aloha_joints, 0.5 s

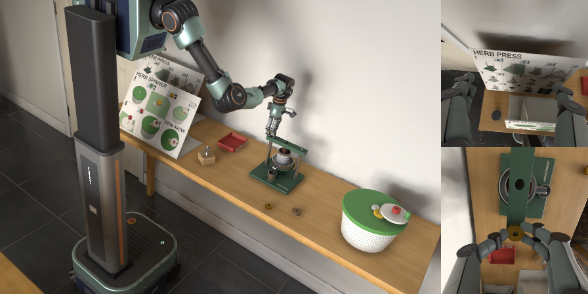R joints 8 37 81 37 -91 167, 450 -477 973, 0 1 -100, -99 -14 0, 19, tips 0 -18 144, 12 18 146, -12 17 146. L joints -3 10 139 7 -106 100, 441 260 1162, 50 2 -87, 5 -100 0, 126, tips 0 75 145, 12 -74 147, -12 -74 147. Torso joints 930. Base. Camera -927 -1119 1862, 70 46 -55, 60 -79 10
[-0.055, 0.171, 2.430, 0.124, -1.846, 1.739, 1.00, 0.000, 0.075, 0.145, 0.012, -0.074, 0.147, -0.012, -0.074, 0.147, 0.141, 0.643, 1.408, 0.643, -1.580, 2.906, 0.15, 0.000, -0.018, 0.144, 0.012, 0.018, 0.146, -0.012, 0.017, 0.146, 0.930, 0.000, 0.000, 0.000]

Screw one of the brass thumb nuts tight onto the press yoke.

[-0.055, 0.169, 2.431, 0.122, -1.847, 1.737, 1.00, 0.000, 0.075, 0.145, 0.012, -0.074, 0.147, -0.012, -0.074, 0.147, 0.136, 0.649, 1.412, 0.649, -1.571, 2.828, 0.18, 0.000, -0.021, 0.145, 0.012, 0.021, 0.146, -0.012, 0.020, 0.146, 0.930, 0.000, 0.000, 0.000]
